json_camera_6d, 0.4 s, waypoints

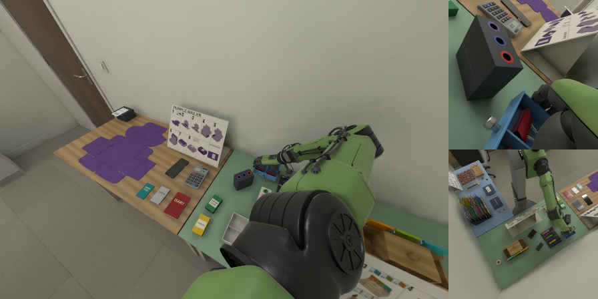R 240 119 859, 8 62 78, -89 -30 33, 96, tips 17 -24 116, 21 117 117, 4 116 120, -12 115 117. Base. Head -49 46. Camera 768, 0 -70 -72
{"arm": {"position": [0.240, 0.119, 0.859], "rotation": [-0.443, 0.723, -0.531, -0.893, -0.304, 0.331], "gripper": 0.096, "thumb": [0.017, -0.024, 0.116], "index": [0.021, 0.117, 0.117], "middle": [0.004, 0.116, 0.120], "ring": [-0.012, 0.115, 0.117]}, "base": [0.000, 0.000, 0.000], "head": [-0.851, 0.800]}

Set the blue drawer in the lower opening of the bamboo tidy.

{"arm": {"position": [0.239, 0.088, 0.826], "rotation": [-0.449, 0.729, -0.517, -0.890, -0.312, 0.333], "gripper": 0.096, "thumb": [0.010, -0.021, 0.116], "index": [0.021, 0.104, 0.122], "middle": [0.005, 0.105, 0.123], "ring": [-0.012, 0.106, 0.120]}, "base": [0.000, 0.000, 0.000], "head": [-0.851, 0.800]}
